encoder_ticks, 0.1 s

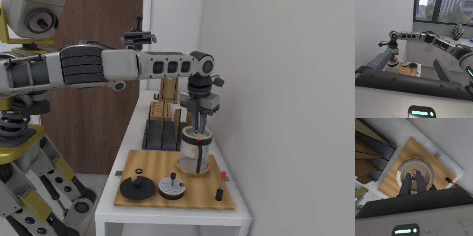R joints 106 23 -105 55 -69 79 -19, 610 -152 144, 15 17 -97, 77 -64 0, 14. L joints 55 43 -9 117 -64 67 -25, 384 112 379, 16 -98 -7, -98 -15 -16, 110. Torso joints 357. Base. Camera 475 -791 411, 9 93 -35, 99 -6 10
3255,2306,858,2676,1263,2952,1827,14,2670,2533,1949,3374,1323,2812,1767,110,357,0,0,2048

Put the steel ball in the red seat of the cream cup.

3230,2313,852,2692,1250,2922,1832,7,2670,2534,1949,3374,1323,2812,1767,110,357,0,0,2048
